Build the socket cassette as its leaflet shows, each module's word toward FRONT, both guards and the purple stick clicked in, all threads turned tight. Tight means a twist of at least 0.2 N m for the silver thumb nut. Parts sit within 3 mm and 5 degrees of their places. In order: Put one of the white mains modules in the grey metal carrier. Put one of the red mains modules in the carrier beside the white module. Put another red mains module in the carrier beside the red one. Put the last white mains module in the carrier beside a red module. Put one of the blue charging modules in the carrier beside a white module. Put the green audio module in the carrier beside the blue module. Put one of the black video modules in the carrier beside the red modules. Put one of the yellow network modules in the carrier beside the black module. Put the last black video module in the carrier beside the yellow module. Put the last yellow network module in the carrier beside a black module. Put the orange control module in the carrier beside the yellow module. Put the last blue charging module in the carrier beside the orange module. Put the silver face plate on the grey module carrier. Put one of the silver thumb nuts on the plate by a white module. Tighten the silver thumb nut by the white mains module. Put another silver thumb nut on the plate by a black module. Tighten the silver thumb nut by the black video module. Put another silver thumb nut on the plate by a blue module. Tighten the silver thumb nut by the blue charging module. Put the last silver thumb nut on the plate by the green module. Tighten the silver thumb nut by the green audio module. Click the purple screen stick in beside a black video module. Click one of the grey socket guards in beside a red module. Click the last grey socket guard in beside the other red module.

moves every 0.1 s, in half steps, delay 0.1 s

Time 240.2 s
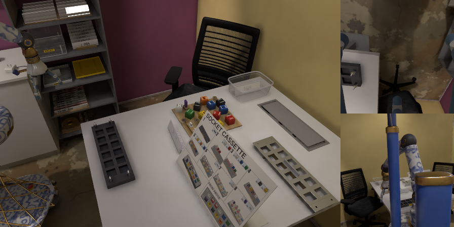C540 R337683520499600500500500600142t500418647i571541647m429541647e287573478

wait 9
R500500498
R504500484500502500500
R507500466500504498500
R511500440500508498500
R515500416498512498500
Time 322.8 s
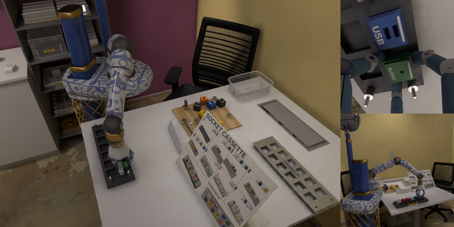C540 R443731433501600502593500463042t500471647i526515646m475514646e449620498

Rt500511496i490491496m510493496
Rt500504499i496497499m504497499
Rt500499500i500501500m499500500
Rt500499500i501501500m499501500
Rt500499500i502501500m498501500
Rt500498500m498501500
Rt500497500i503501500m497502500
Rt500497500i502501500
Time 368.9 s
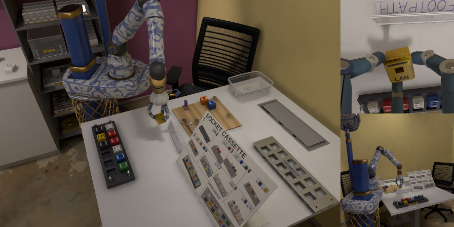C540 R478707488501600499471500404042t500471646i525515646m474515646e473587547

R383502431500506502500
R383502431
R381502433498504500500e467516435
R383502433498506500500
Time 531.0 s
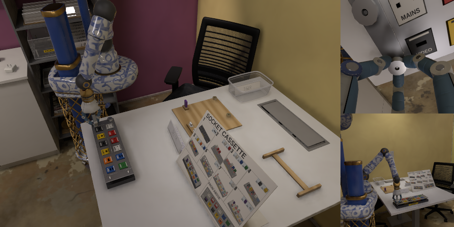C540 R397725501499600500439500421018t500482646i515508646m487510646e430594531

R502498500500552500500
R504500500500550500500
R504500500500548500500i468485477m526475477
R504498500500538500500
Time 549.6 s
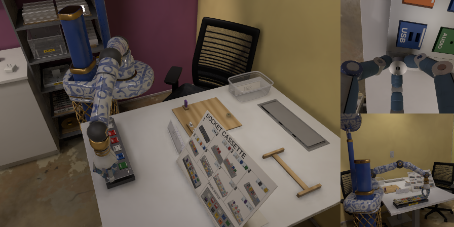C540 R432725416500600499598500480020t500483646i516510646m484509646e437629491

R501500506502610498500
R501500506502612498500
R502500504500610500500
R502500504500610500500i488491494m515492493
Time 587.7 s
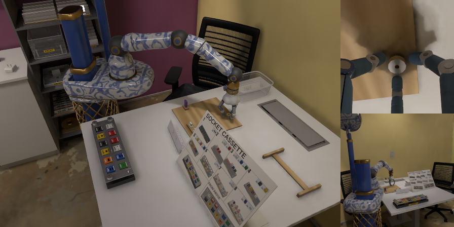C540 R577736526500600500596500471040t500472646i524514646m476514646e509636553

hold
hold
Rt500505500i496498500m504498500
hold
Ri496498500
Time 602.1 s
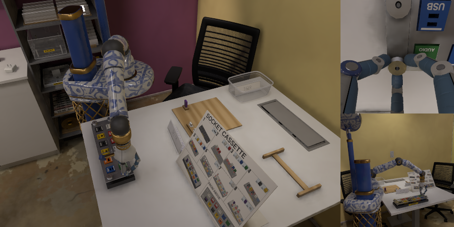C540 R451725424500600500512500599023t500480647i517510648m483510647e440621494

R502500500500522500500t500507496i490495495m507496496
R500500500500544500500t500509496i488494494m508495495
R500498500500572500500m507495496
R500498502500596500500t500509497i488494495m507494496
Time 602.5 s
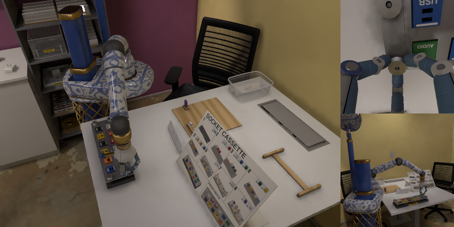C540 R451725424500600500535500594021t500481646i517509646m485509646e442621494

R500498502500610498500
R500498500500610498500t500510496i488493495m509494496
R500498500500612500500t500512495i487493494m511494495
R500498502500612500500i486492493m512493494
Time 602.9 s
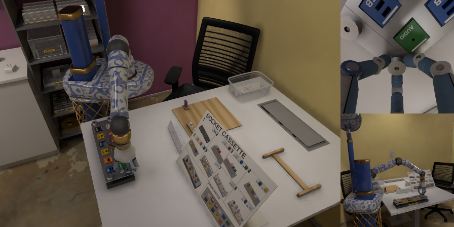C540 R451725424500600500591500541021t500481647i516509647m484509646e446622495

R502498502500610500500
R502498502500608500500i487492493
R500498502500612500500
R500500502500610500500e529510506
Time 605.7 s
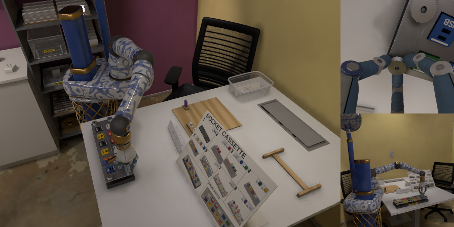C540 R451725424500600500477500597020t500482647i516509647m485509646e469636499

R502500502502464500500t500499500i501500500m500501500
R502500502502436500500t500499500i502500500m499501500
R500500502500408500500t500498500i502500500m498501500
R498500500500390500500t500498499i502500499m497502499e492490499
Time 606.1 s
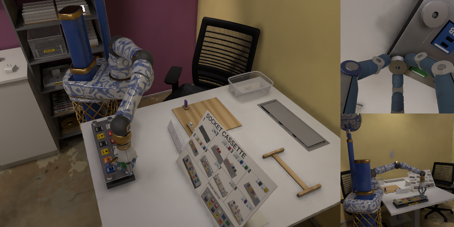C540 R451725424500600500447500585025t500479647i519511648m484510646e468634499

R500500500500382500500t500495499i504502499m495502500
R500500500500382500500i503502499
R500498500500384500500t500497500i501501500m496501501
R500498500502384500500
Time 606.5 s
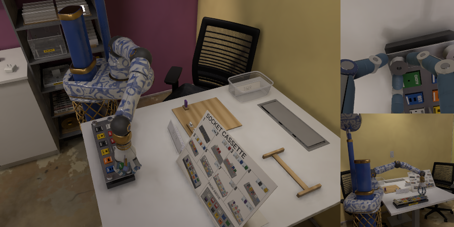C540 R451725424500600500401500514033t500475646i522512646m480512646e465631498

R500500500500382500500
R498500500500382500500e488488498
R500498500500384502500
R500500500500382502500
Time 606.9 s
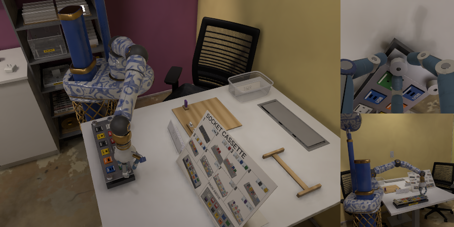C540 R451725424500600500425500434034t500474646i522512647m478512646e462629498

R500500500502382500500
R500498500502384500500
R500498500500382500500
R500498500500382500500
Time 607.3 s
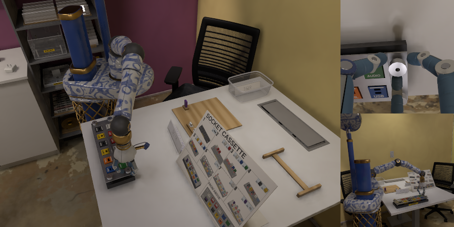C540 R451725424500600500502500400034t500474646i522512647m478512646e457625497

R498498500502382500500
R500500500502382500500
R500500500500382500500e483494496
R500498500500382500500
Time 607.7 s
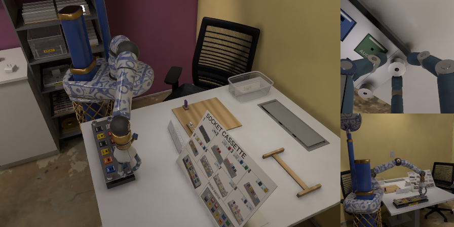C540 R451725424500600500578500437034t500474646i522512647m478512646e453623496

R500500500500384502500
R500500500500382502500
R500500500500382500500
R500498500500382500500
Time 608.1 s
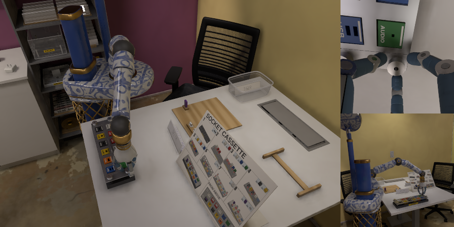C540 R451725424500600500598500519034t500474646i522512647m478512646e447622495

R500498500500384500500
R500498500500382500500
R500500500500382502500
R500500500500390502500
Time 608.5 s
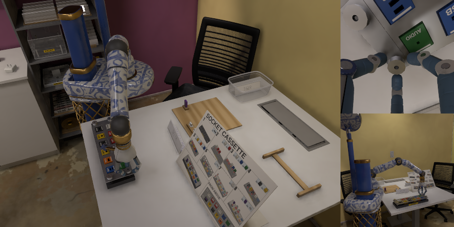C540 R451725424500600500549500587034t500474646i522512647m478512646e441621494

R500500500502432500500
R498500500500474500500
R500500502500496500500
hold
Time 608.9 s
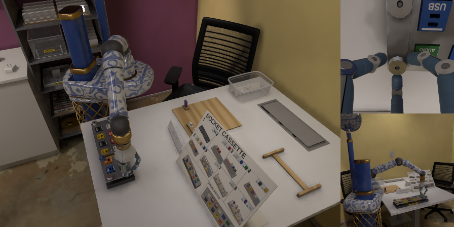C540 R451725424500600500509500600034t500474646i522512647m478512646e439621494

hold
R500500498500502500500t500502500i497499500m502499500
R500500500500504500500t500508500i495498500m504498500
R500500500500504500500t500510500
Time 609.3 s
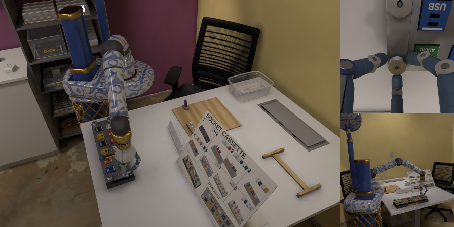C540 R451725424500600500510500599030t500477647i520512647m480511647e439622494

R500500500500504500500t500505500i495497500m504498500
R500500500500504500500t500499500i495497500m504498500
R500500502500506500500i500499499m504498500
R500500502500522500500t500505498i497498498m502499499
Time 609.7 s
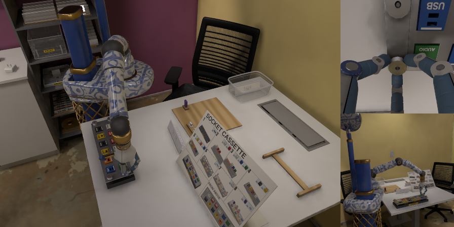C540 R451725424500600500514500599024t500479647i517510647m483509647e439622494

R500500500500544500500t500510496i492496495m507496496
R500500500500572500500t500512496i489495495m508495495
R500500500500596498500i488495495m508494495
R500500502500608498500t500511496i487494495m509493495e531502506
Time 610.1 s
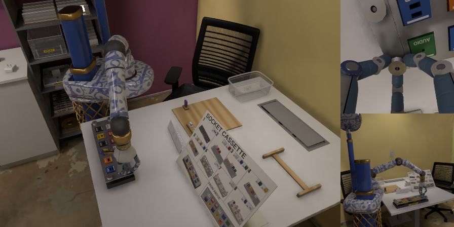C540 R451725424500600500559500581021t500482647i517509646m484510646e442622494

R500500502500612500500t500512495i486494494m511492494
R502500502500612500500m512491493
R502500500500610500500
R502500500500610500500
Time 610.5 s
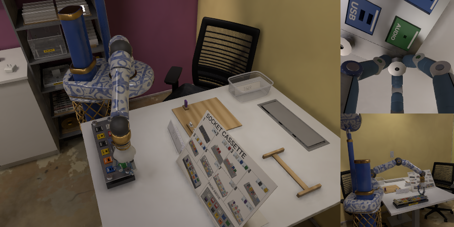C540 R451725424500600500599500511020t500482647i515509646m484509646e449623495

R502500500500610500500
R502500500500610500500
R500500500500612500500
R500500500498610500500
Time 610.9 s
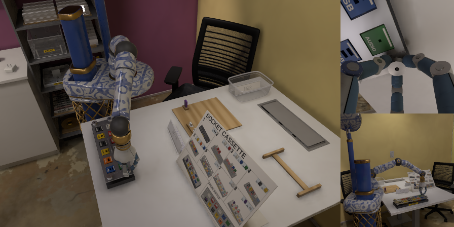C540 R451725424500600501576501435020t500482647i515509646m484509646e453624496

R500500500498610500500
R500500500500612500500
R500500500500610500500
R500500500498610500500
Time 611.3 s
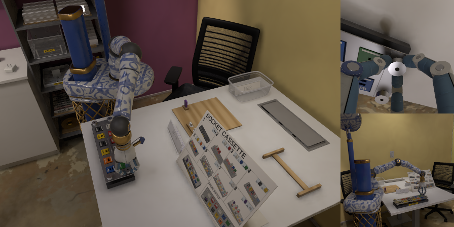C540 R451725424500600501505501400020t500482647i515509646m484509646e458626497

R500500500498610500500
R500500500500610500500e523514507
R500500500500612500500
R500500500498610500500
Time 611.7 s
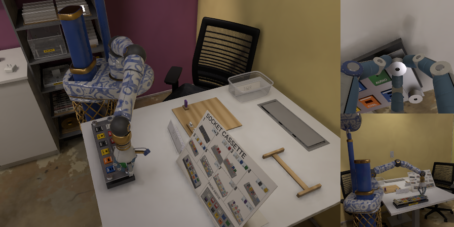C540 R451725424500600501430500429020t500482647i515509646m484510646e462629497

R498500502498610500500
R498500502500610500500
R498500502500610500500i486494493m511490493
R498500502500610500500
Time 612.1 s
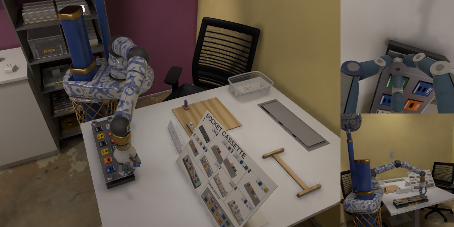C540 R451725424500600500400500502020t500482647i516509647m484510646e465632498

R500500502500610500500e519520504
R500500502500610500500
R500500502500608500500
R500500502500612500500
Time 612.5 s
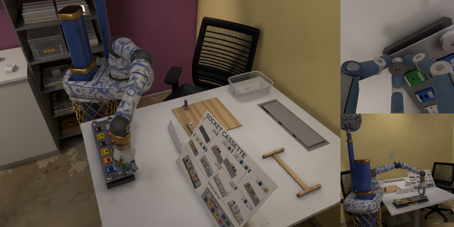C540 R451725423500600500433500575020t500482647i516509646m484509646e468635499

R500500502500602500500
R500500504500566502500
hold
hold
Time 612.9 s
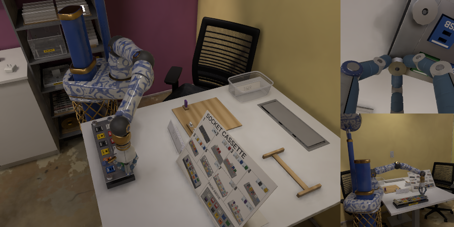C540 R451725424499600500477500597020t500482647i516509646m484509646e469637499

hold
R500500500500500500500
hold
hold
hold
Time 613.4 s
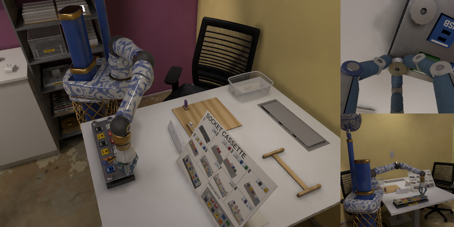C540 R451725423499600500477500597020t500482647i515509646m484509646e469637499

R500500502500496500500t500507497i492497496m507494496
R502500504502490500500t500501500i499499500m501499500
R502500504502464500500t500499500i501500500m499500500
R502500502502436500500t500499500i501501500m499501500
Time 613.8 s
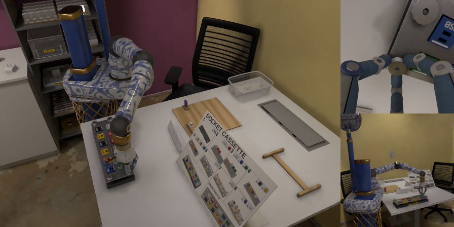C540 R451725424499600500466500594023t500480648i517510647m483508646e469636499

R500500502500410500500t500499499i501501500m498502500
R500500500500392500500t500498499i502501499m497502500
R500500500500382500500t500495499i505502499m495503500e492488499
R500498500500380500500i505502500m497502501
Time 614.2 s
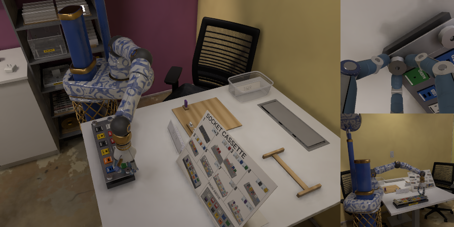C540 R451725424500600500411500545029t500478646i519512646m480511646e467633499

R500500500502384500500t500497500i504501500
R500498500502384500500i501500500m499501500
R500498498500382500500m500501500
R500500500500382500500
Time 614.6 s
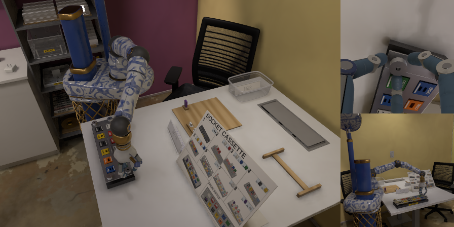C540 R451725424500600500408500462034t500475646i522513646m478512647e463630498

R500500500500382500500
R500500500502384500500
R500498500502384500500e483492496
R498498500500382500500
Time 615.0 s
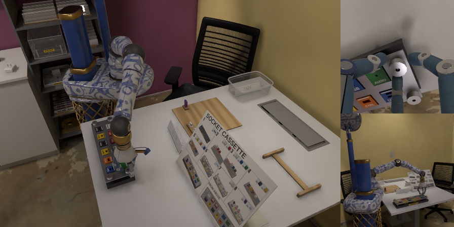C540 R451725424500600500469500405035t500475646i522513646m478513647e459627497

R500500502500382500500
R500498500500382500500
R498498498500384502500
R500500500502384502500
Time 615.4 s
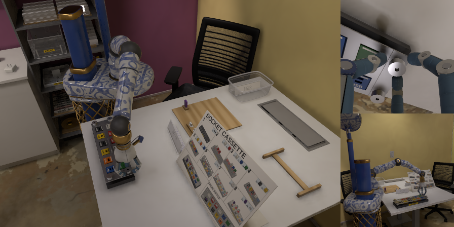C540 R451725424500600500553500415035t500474647i522513646m478513647e455624496

R502500500502382500500
R500498500500382500500
R498498500500384500500
R500500500500384500500e481496496
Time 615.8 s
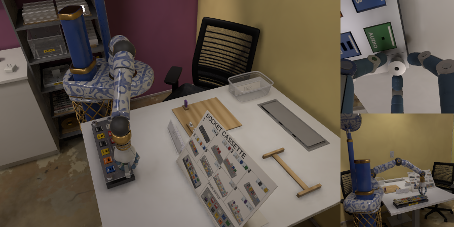C540 R451725424500600500599500487035t500474646i522513646m478513647e449622495

R502500500500384500500
R500500500500382502500
R500498500500382502500
R500498500500382500500
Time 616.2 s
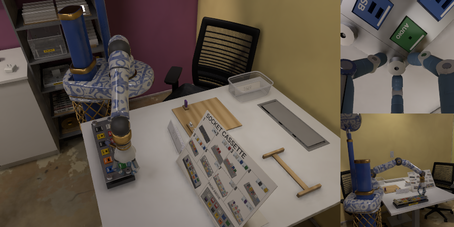C540 R451725424500600500574500567035t500474646i522513646m478513647e444622494

R500500502502384500500
R500500500500392500500
R500500500500432500500
hold
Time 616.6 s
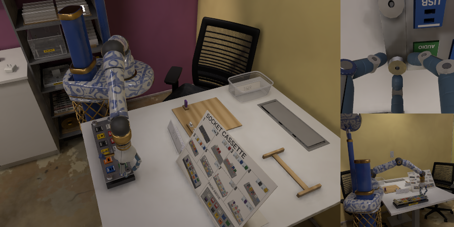C540 R451725424500600500511500599035t500474646i522513646m478513647e439622494

R500500500500496500500
hold
Rt500503500i498499500m502498500
R500500502500502500500t500508500i493496500m504497500
R500500502500504500500i491495500m504497500
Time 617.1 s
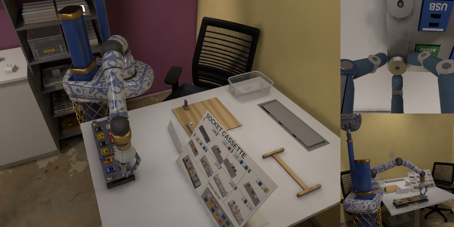C540 R451725424500600500510500600030t500477647i520512646m480511647e439622494

R500498500500504500500i496498500m505498500
R498498500500504500500t500499500i501500500m505498500
R500500500500504500500t500502499i498499499m501500499
R500500500500508500500t500506498i493495497m505497497
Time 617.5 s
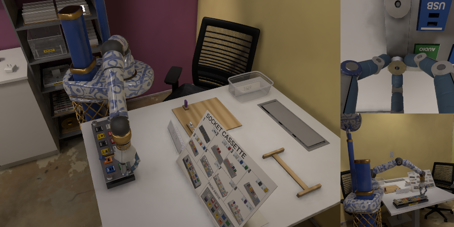C540 R451725424500600500513500599024t500480647i518510647m483510647e439621494

R500500500500522500500t500508497i490494496m507496496
R500500500500542500500t500508497i490494496m508495496
R500498500500572500500t500508497m508494496
R500498500500598500500
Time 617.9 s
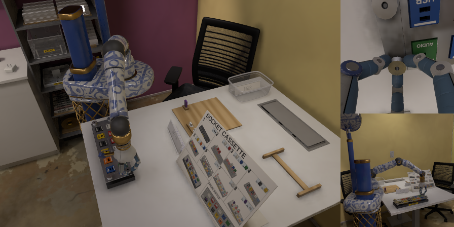C540 R451725424500600500543500590021t500481647i516509647m484510646e441622494

R500500500500608500500t500509496i489493494m509493495
R500500502500612500500t500510495i488492493m511492494
R500500502500610500500t500511495i486492493m512492494
R500500500500610500500i487492493e531506506
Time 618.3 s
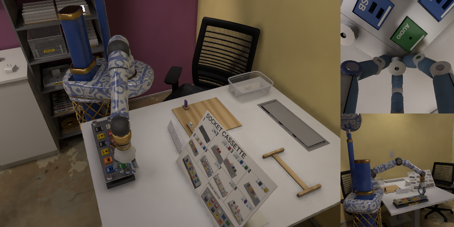C540 R451726424500600501595500531020t500481646i515509646m484509646e446622495

R500498500498610500500
R500498500498610500500
R500500500500610500500
R500500500500610498500
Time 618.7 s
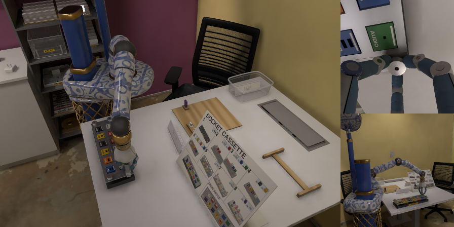C540 R451726424500600500588500452020t500482646i515510646m484509646e452624495

R500498502500612500500
R500500502500610500500
R500500502500610500500i488491493m512491493
R500500502500610500500
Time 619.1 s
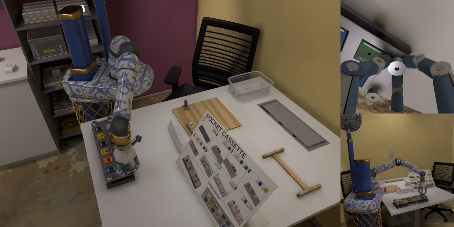C540 R451726424500600500525500403020t500482646i515510646m484510646e456626496

R500500502500610500500
R500500502498612500500
R500500502498610500500e525514505
R500500502500610500500
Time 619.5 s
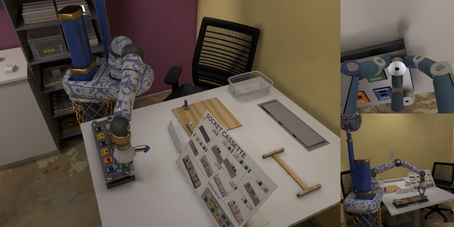C540 R451726424500600500447500415020t500482646i515510646m484510646e461628497

R500500500500612500500
R500500502500610500500
R500500502498612500500i488490493
R500500500498610500500
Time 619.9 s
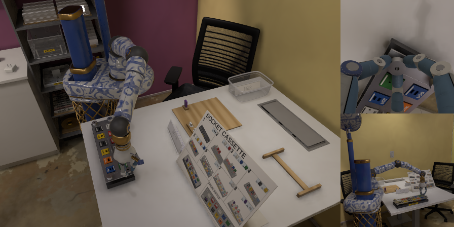C540 R451726424500600500402500482020t500482646i515509646m484509646e464631498

R500500500500610500500
R500500500500612500500m511490494
R500500500500610500500e517518504
R500500500498612500500
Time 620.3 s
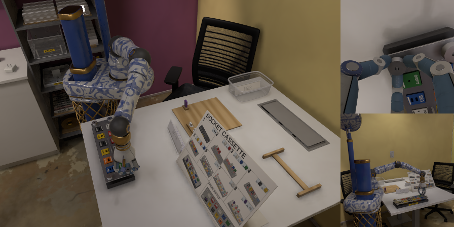C540 R451726424500600500420500560020t500482646i515509646m484509646e467634498

R500500500500610500500
R500500500500602500500
R500500498500564502500
R500500500500524502500
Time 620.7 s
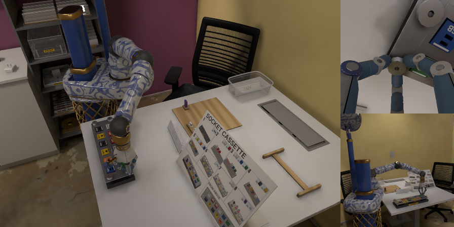C540 R451726424500600500475500597020t500482646i515509646m484509646e469637499

R500500500500504500500
Rt500510496i490492495m509492495
Rt500506498i494495497m505495497
R500500498500498500500t500502499i498498499m502498499
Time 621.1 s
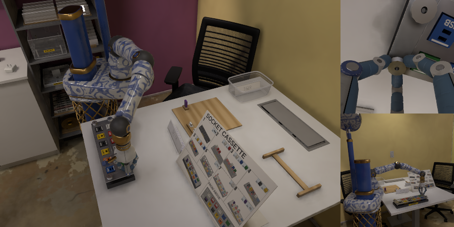C540 R451726424500600500477500597021t500481647i516509646m484509646e469636499

R500500498500490500500t500499500i501500500m499500500
R500500500500466500500t500499500i501500500m499500500
R500500500500438500500t500498500i502500500m499501500
R500500500500412500500t500498500i502500500m498501500e496494499
